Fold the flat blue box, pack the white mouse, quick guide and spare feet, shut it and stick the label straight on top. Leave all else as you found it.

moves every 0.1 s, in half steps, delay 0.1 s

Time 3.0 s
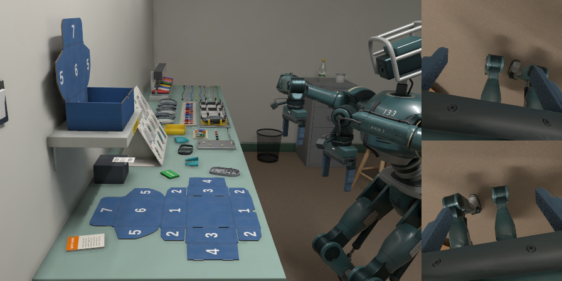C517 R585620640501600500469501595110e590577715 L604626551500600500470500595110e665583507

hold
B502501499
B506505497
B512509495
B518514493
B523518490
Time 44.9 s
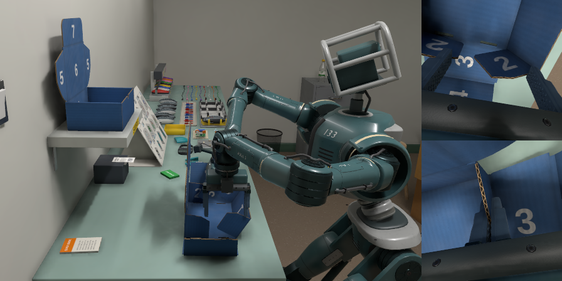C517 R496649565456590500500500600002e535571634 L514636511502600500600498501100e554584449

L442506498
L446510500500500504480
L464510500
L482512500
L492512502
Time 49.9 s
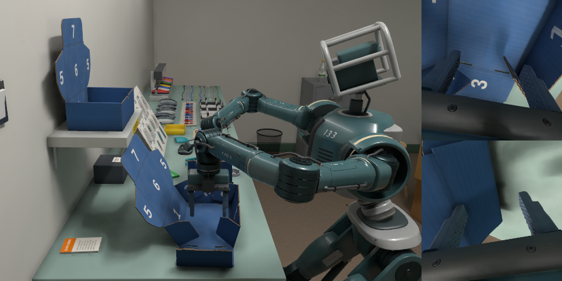C517 R504639560499580440499560580070e543584658 L504638511501600499600499500080e550585453

R494516502536502510493
R492518504534502510500e484452456
R492520502532502512495
R490520502532504514500
R490520504532504516494
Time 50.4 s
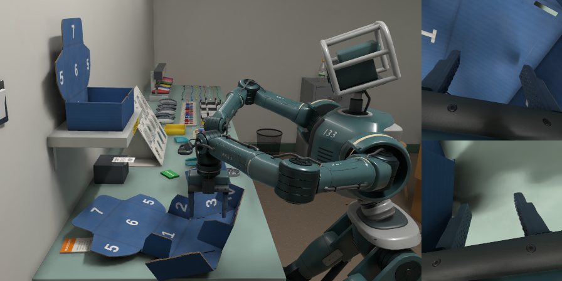C517 R502643560489594468496532595058e539572645 L504637512500600500600500501080e551585453

R486518506530504518500
R486516506528504520493 L500500500500500500488
R484516506526506522500
R484514508524508524493 L500502500
R480512510520506526500
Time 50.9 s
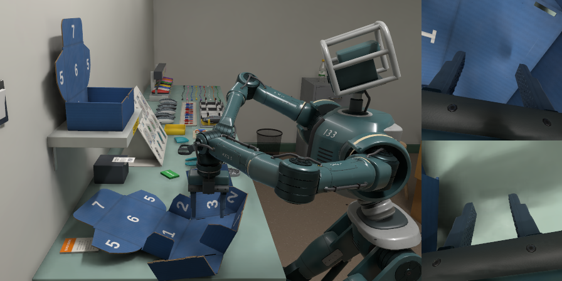C517 R498647562469595493498507600038e537565632 L504637512500600500600500501068e551585453

R480510512514504528462e502478466
R486506510506502520500
R494502508502502510500
R496500508500500506500 L500500500
R498500508500500504500
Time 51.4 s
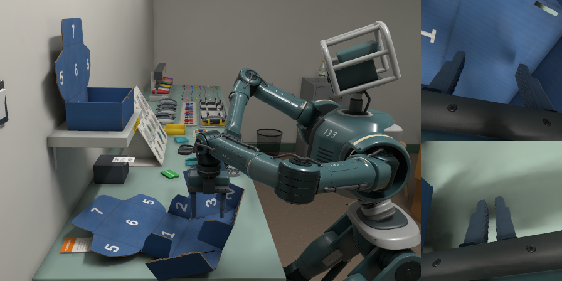C517 R495649565455589500499500600002e537562628 L504638512500600500600500501068e551585453

hold
hold
hold
R498488538500500500520 L496460500500500500482
R498474574500500500540 L492420502e500458512
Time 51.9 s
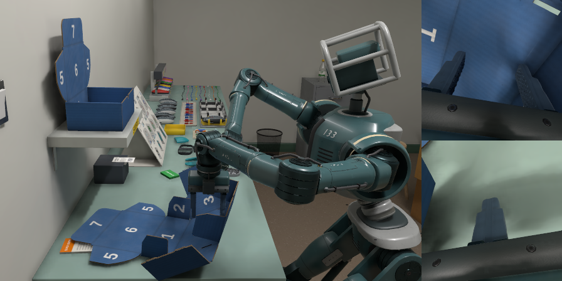C517 R494648568454589500499500600000e538561632 L504635511500600500600500501065e551584453

R500460590500500496500e538494594 L490400504
R506452582500498488500e544496588 L492404502
R510444576502498480500 L494408496
R514438570502498474500 L502414488500502502500
R514434568502498470500 L520442462500512504500
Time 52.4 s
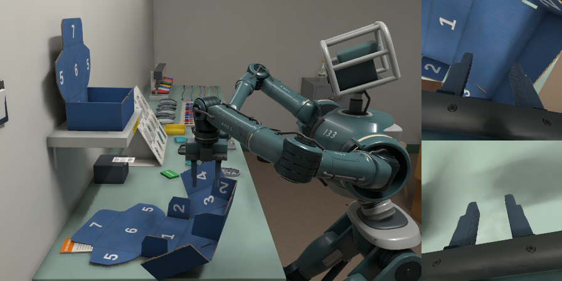C517 R496634590466594500498500600040e550559653 L502610511499600500600501500050e552572456

R516432568502498470500 L538474434500522506500
R516432566502498472500 L550494420502526508500
R516432568502498472500 L550498424502524508500
R516432568502498470500 L530500454500516504500
R514436564502498472500 L510502484
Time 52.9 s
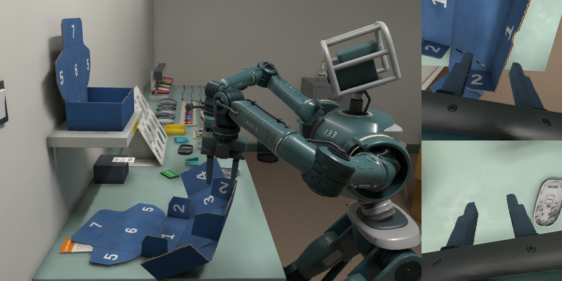C517 R501616608492600500496500600040e558559663 L513606494493600501598507481050e565576441

R508460542502498482500e510490502
hold
L500500500
hold
hold
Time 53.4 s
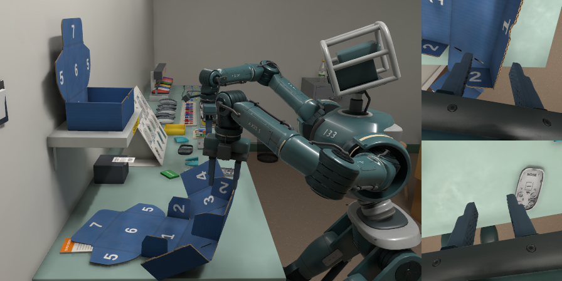C517 R502611613500600500495500600040e559558663 L513606494494600501598507480050e565576441

hold
L516536498504500514490e530514472
L528570496506500524500e554534450
L520580494504500518500e542540460
L500566500e514528484
L494540502
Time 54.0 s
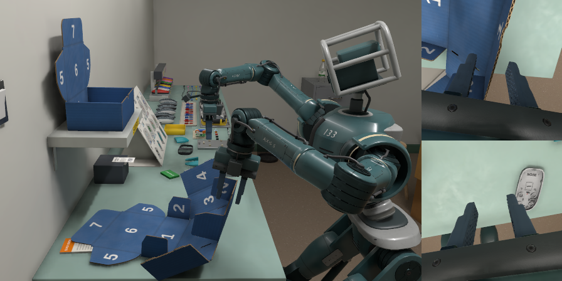C517 R502611613500600501495499600040e559558663 L517619493482598504596519481040e572582434

L498514502500500500500
hold
L500500500500500500460
hold
hold
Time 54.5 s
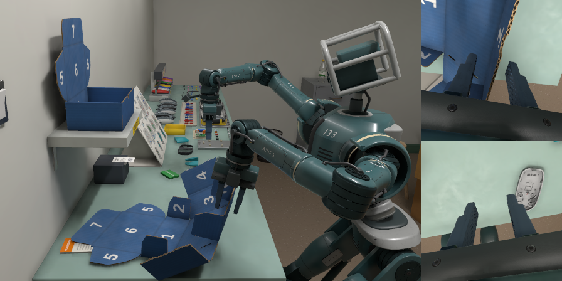C517 R502611613500600500495500600040e559558663 L516623494482598504596519481031e572583434

hold
hold
hold
hold
hold
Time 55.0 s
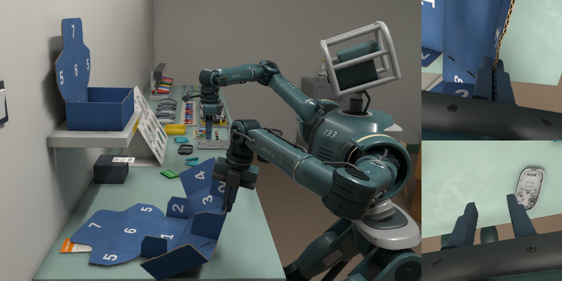C517 R502611613500600500495500600040e559558663 L516623494482598503596519481003e572583434

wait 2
L502504500
L512526500
L524554502
L528566514500498500500
L528560528500496500500
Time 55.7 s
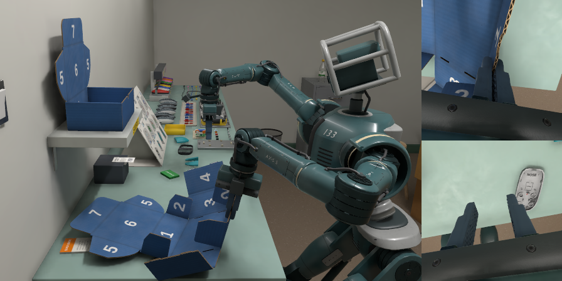C517 R502611613500600501495499600040e559558663 L520632495481598503596519482003e574586432

L526548546500494498500
L526538558500492498500
L524526564500492498500e456496530
L524518568500492498500e452488536
L522508570500492500500e448490544
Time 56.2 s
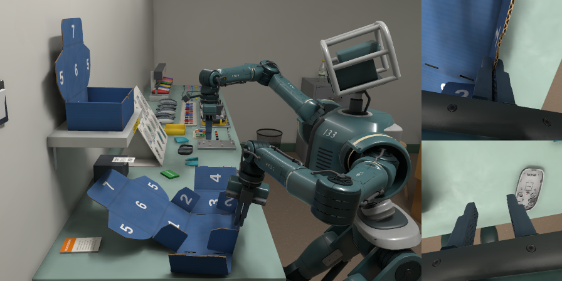C517 R502611613500600501495499600040e559558663 L526641509481598502598519490003e564587438

L524502572500492500500e446492550
L522500572500492498500e446494554
L522500572500492498500e448490560
L522502570500490498500
L522500572500490498500
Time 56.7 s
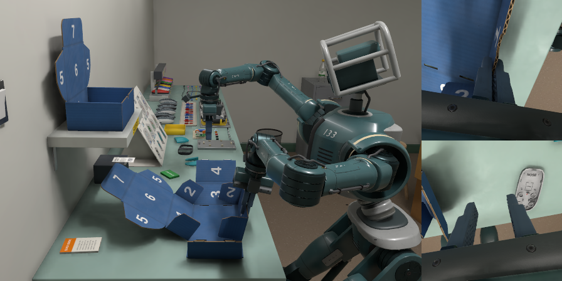C517 R502611613500600501495499600040e559558663 L532641528481598500598519500003e550584453

L522500572500492498500
L520500566500494500500
L512504542500496500500
L504506516
hold
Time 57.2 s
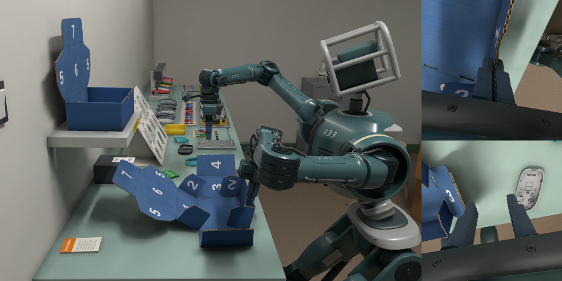C517 R502611613500600501495499600040e559558663 L536642542481598499598519506003e543584467

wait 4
L500502498
hold
hold
hold
R492506458500500492496
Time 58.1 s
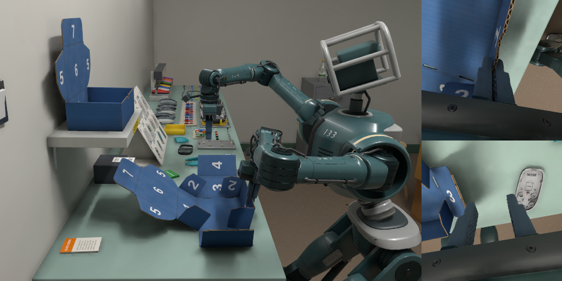C517 R502611613500600500495500600040e559558663 L536642541481598499598519505003e543584467

R486510414500500482500
R482514392502498478500 L500500498
R482518398500498478500e434502402
R482534406500500478500e440514402
R480552414500500478500
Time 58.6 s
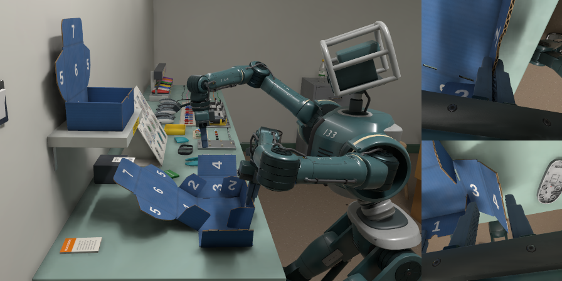C517 R498614591517599501494500600036e543558639 L536642541481598499598519505003e543584467

R478572432502500478500 L500502500
R478584450502500478500
R484582468500500476500
R492572482500500472500
R498562494502500468500
